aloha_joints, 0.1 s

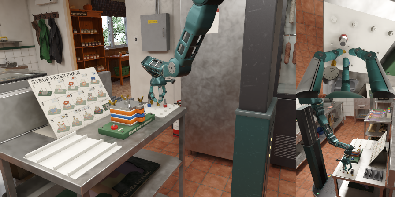R joints 24 24 73 -39 -90 -100, 457 -242 44, 0 0 -100, 28 96 0, 20, tips 0 -18 152, 16 9 152, -16 9 152. Torso joints 831. Base. Camera -231 902 435, 53 -80 -27, -84 -54 -4
[0.415, 0.414, 1.277, -0.689, -1.577, -1.750, 0.13, 0.000, -0.018, 0.152, 0.016, 0.009, 0.152, -0.016, 0.009, 0.152, 0.831, 0.000, 0.000, 0.000]

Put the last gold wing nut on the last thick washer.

[0.412, 0.420, 1.220, -0.696, -1.550, -1.702, 0.14, 0.000, -0.018, 0.152, 0.016, 0.010, 0.152, -0.016, 0.009, 0.152, 0.831, 0.000, 0.000, 0.000]
